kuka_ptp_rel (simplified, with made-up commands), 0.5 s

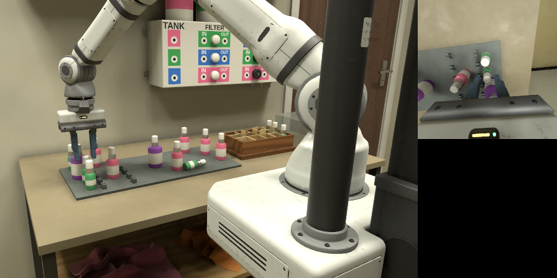R joints -34 45 88 -1 47 35, 561 340 90, 0 -1 -100, 1 100 -1, 32. Torso joints 496. Base. Camera -368 515 382, 83 -50 -26, -51 -86 2

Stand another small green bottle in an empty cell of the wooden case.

PTP_REL {A1 0.03, A2 0.57, A3 -0.04, A4 0.00, A5 -0.48, A6 -0.03}
GRIP(0.0)
